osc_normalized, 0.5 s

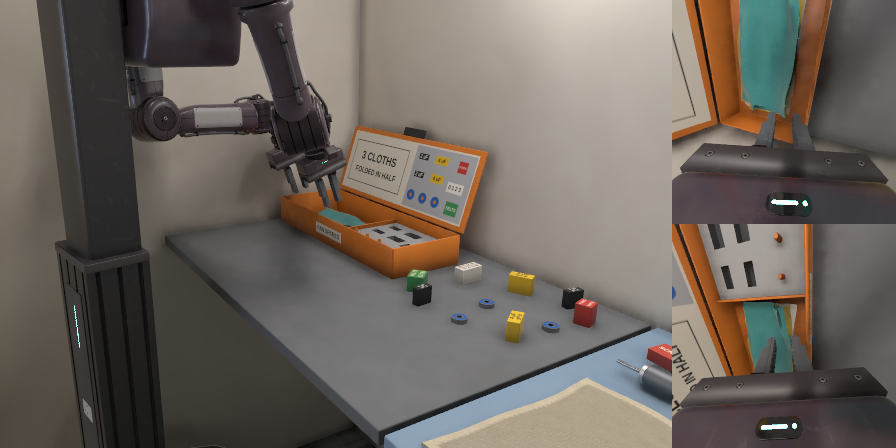R 480 57 910, 31 -6 -95, -94 16 -31, 22. L 508 226 910, 31 -5 -95, -93 16 -32, 22. Base. Camera -460 -1049 1278, 63 73 -29, 76 -65 1

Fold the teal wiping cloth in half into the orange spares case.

[0.004, -0.011, 0.004, 0.000, 0.000, 0.000, 0.60, -0.008, -0.002, 0.007, 0.000, 0.000, 0.000, 0.60, 0.000, 0.000, 0.000]
